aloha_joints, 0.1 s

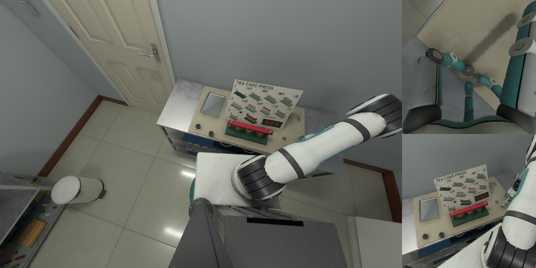R joints 61 61 88 0 32 -48, 340 -499 24, 0 0 -100, 97 -23 0, 38, tips 0 -27 132, 113 -37 129, 15 22 132, -16 21 132, -112 -36 130. Torso joints 797. Base. Camera 1 187 920, 40 3 -91, 6 -100 0
[1.061, 1.064, 1.529, 0.004, 0.550, -0.834, 0.24, 0.000, -0.027, 0.132, 0.113, -0.037, 0.129, 0.015, 0.022, 0.132, -0.016, 0.021, 0.132, -0.112, -0.036, 0.130, 0.797, 0.000, 0.000, 0.000]

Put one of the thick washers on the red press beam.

[1.061, 1.087, 1.518, 0.003, 0.535, -0.834, 0.21, 0.000, -0.024, 0.132, 0.113, -0.037, 0.129, 0.013, 0.019, 0.132, -0.014, 0.019, 0.132, -0.113, -0.037, 0.129, 0.797, 0.000, 0.000, 0.000]
